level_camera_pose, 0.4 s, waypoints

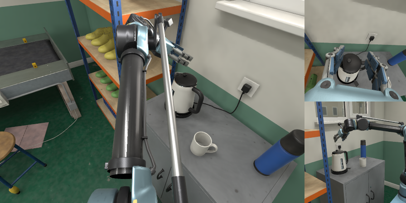R 151 346 633, 80 52 31, 36 0 -93, 71. Camera 704, 3 71 70, 100 -5 0
R538587408580552531536500407071

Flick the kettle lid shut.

R527580404579552531537500407092
